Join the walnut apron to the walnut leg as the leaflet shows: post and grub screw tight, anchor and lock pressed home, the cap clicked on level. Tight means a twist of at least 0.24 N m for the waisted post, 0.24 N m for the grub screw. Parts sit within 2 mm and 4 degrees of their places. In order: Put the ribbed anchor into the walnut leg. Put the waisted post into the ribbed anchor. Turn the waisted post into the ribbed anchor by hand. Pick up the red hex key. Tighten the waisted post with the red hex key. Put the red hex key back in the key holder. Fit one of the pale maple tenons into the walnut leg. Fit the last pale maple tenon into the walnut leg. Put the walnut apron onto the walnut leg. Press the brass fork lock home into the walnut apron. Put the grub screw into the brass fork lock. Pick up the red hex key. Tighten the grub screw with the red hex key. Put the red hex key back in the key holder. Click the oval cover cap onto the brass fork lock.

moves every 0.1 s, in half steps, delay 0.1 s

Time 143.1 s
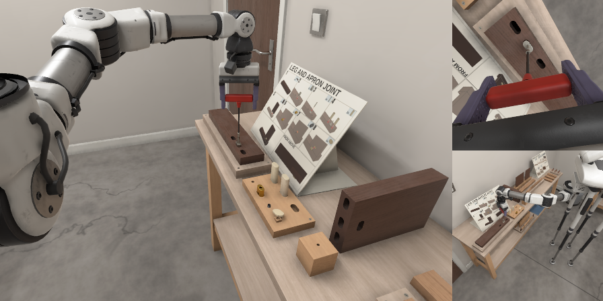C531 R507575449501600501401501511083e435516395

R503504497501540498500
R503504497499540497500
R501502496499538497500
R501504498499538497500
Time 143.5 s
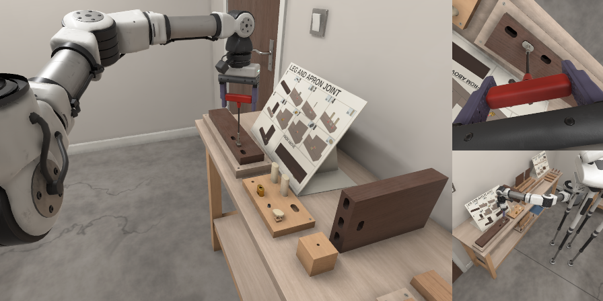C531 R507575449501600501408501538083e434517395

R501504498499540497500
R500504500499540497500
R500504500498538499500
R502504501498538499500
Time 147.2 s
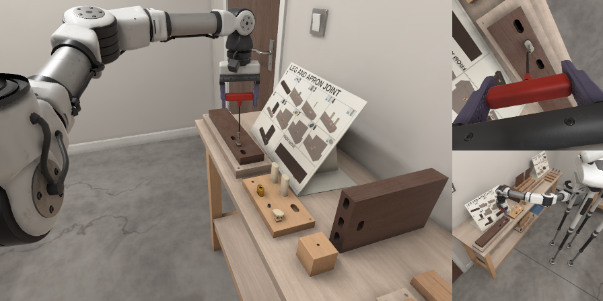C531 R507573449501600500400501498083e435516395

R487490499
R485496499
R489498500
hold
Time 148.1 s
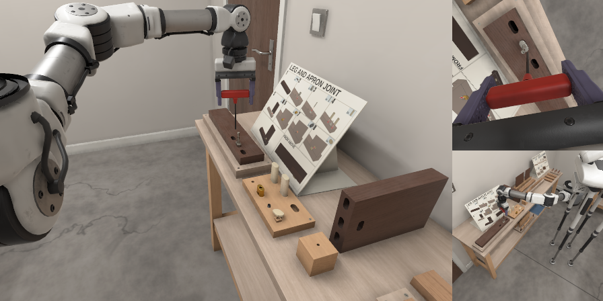C531 R505571449501600500400501498083e433514394

R506504500
R506504500
R506506502
R507506503
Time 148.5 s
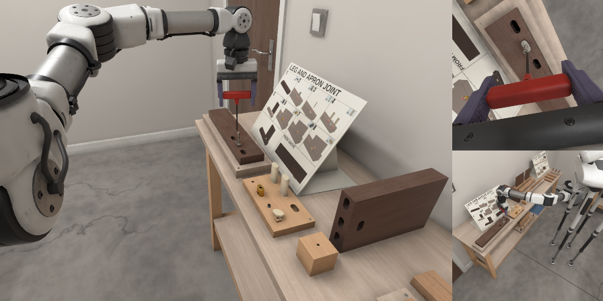C531 R506572449501600500400501498083e434515394

R508506501502500501500
R506506500
R503508499
R501508498
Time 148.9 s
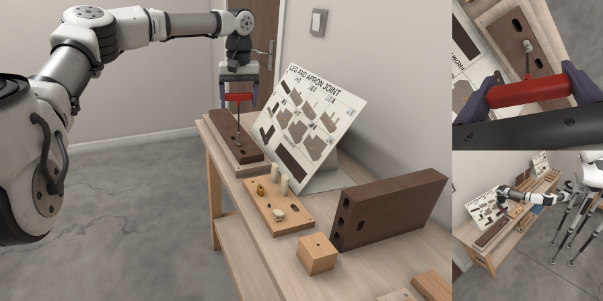C531 R507574449501600501400501498083e435516395

R501506498
R501506498
R501508498
R500500500
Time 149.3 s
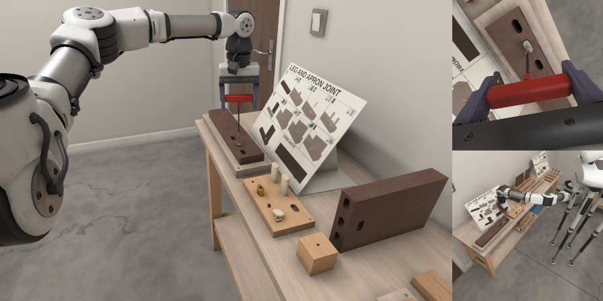C531 R507575449501600502400501498083e435516395

hold
hold
hold
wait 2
R502500501500502500500
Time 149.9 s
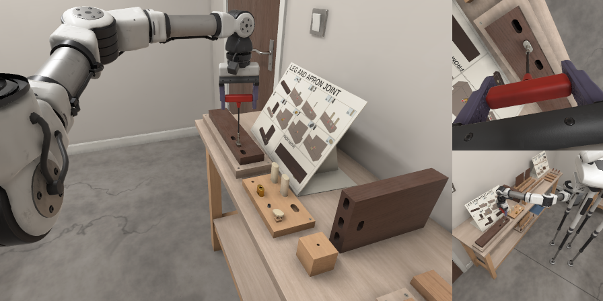C531 R507575449501600501400501498083e435516395

R503500499498512499500
R503502499498524499500
R503504499500530500500
R503504499500532500500
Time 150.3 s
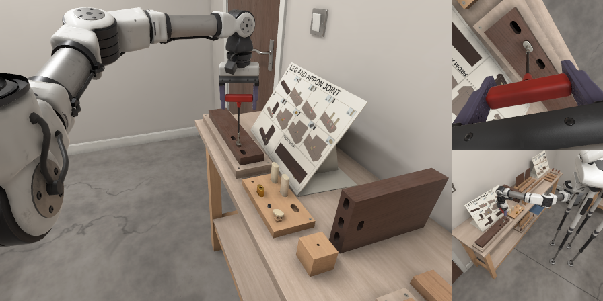C531 R507575449500600501401500512083e435516395

R503504499498532499500
R501504498499532497500
R501504498499530497500
R503502499499526497500
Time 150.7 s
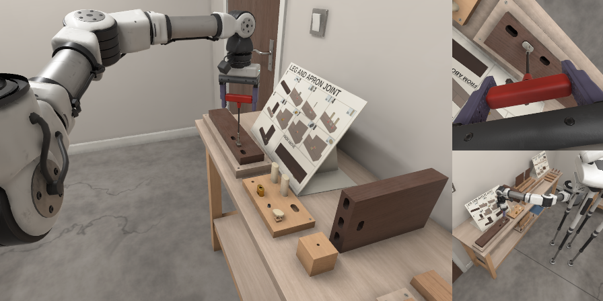C531 R507575449501600501406500534083e435517395

R503500499498506499500
R503500499498484499500
R503502499498472499500
R503504499499468497500
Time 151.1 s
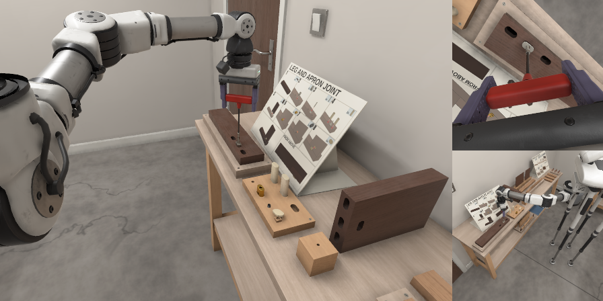C531 R507575449500600501405500532083e435517395

R501504498501468498500
R501502498499468497500
R503502499498468499500
R503502499498468499500
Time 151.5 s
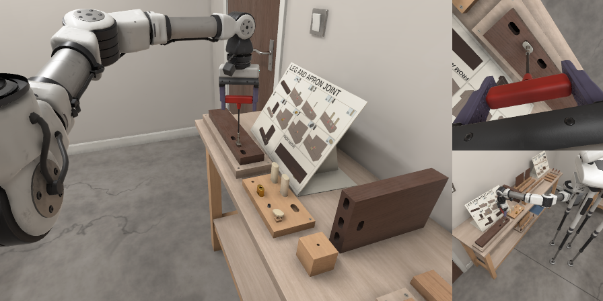C531 R507576449500600501400500507083e435517395

R503502499498468499500
R503504499499468497500
R503504499499468497500
R503502499498468499500
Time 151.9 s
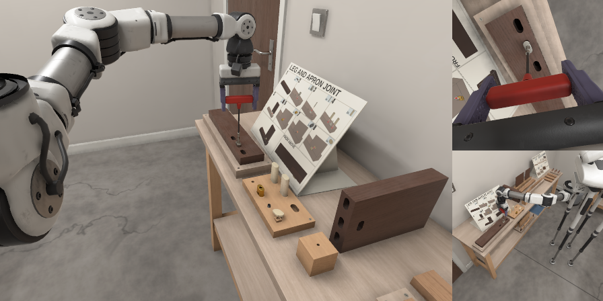C531 R507576449500600501401500484083e435516395

R503502499498468499500
R500502500499468497500
R500504500499468497500
R500504500499470497500
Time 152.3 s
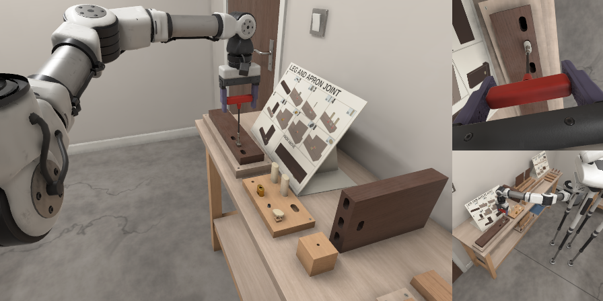C531 R507576449500600501407501462083e436515394

R503502499498480499500
hold
hold
hold
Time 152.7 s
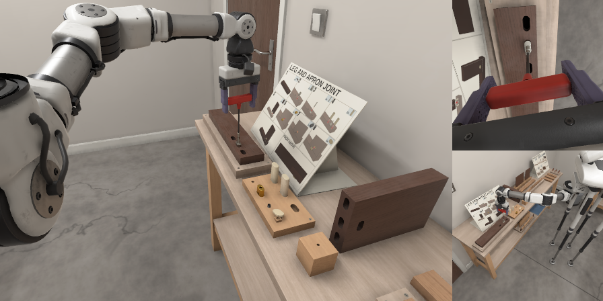C531 R507576449500600501411500454083e436514394

R501504498499540497500
R501504498499578497500
R501504498499598497500
R501504498499600497500
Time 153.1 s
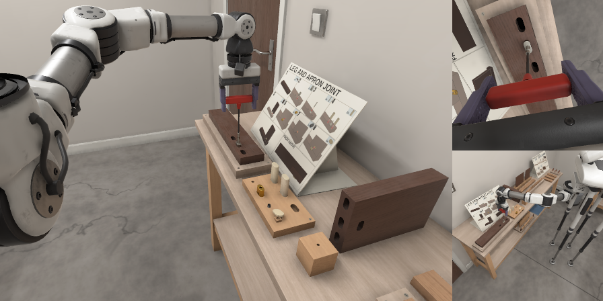C531 R507576449500600501400500497083e435516395

R501504498499600497500
R503504499499596497500
R503504499499576497500
R503502499501554498500
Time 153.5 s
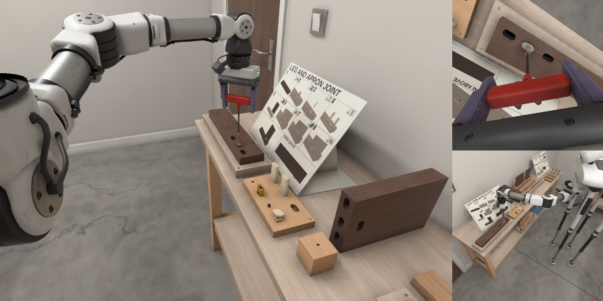C531 R507576449501600501418501558083e434519395

R503502499501542498500
R503502499498540499500
R503502499498540499500
R501502498499540497500
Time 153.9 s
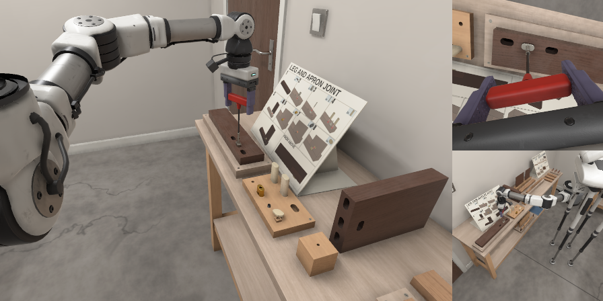C531 R507576449501600501439500579083e434520396

R501502498499538497500
R501502498499538497500
R503502499498540499500
R503502499498540499500
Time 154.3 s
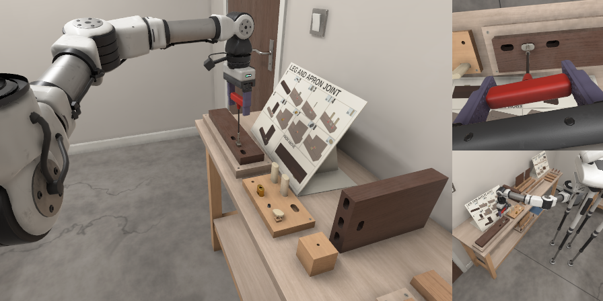C531 R507576449501600501459500591083e434520396

R501502498498538499500
R501502498499538497500
R501502498499540497500
R501502498498540499500
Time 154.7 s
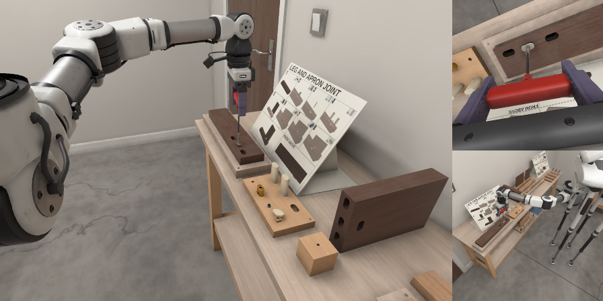C531 R507576449501600501486500599083e434521396

R503502499498538499500
R501502498498538499500
R501502498498540499500
R501502498499540497500
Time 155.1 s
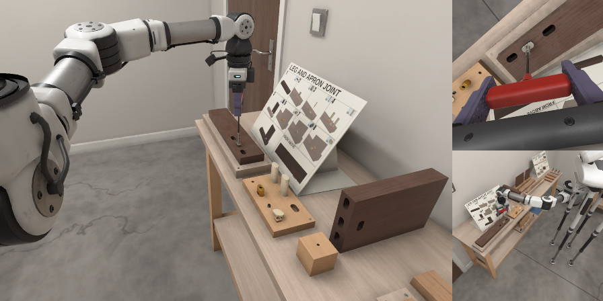C531 R507576449501600500514499599083e434522396

R501502498498538499500
R501502498498538499500
R501502498498540499500
R501502498498540499500
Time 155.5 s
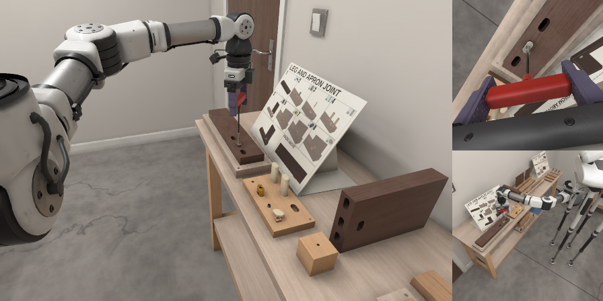C531 R507576449501600500541499591083e434523396

R501502498498538499500
R501502498498538499500
R501502498498540499500
R501502498498540499500
